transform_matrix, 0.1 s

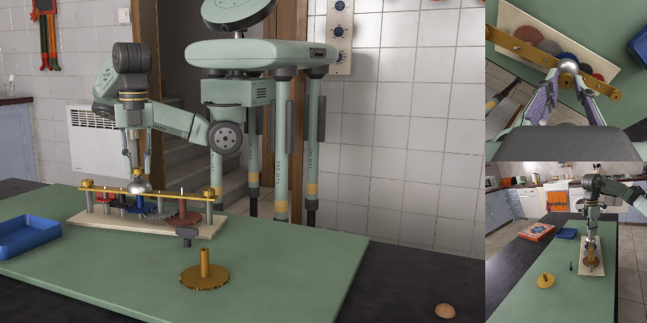R 630 55 156, 0 0 -100, 74 -67 0, 28. Base. Camera 1258 811 395, -79 -57 -24, -58 81 0
matrix: 0.668 0.744 -0.001 0.630 0.744 -0.668 0.000 0.055 -0.001 -0.001 -1.000 0.156; gripper: 0.028
base: 0.000 0.000 0.000

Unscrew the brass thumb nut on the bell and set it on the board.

matrix: 0.838 0.546 -0.001 0.644 0.546 -0.838 0.000 0.071 -0.001 -0.001 -1.000 0.172; gripper: 0.018
